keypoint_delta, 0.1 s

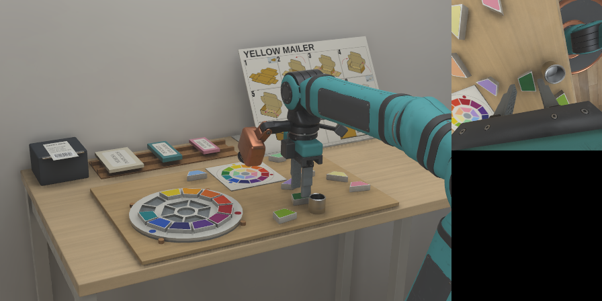R 167 618 1388, 0 100 0, 31 0 -95, 44. Camera 667, 0 36 93, 100 0 0

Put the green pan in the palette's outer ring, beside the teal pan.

R500515500500500500500500500
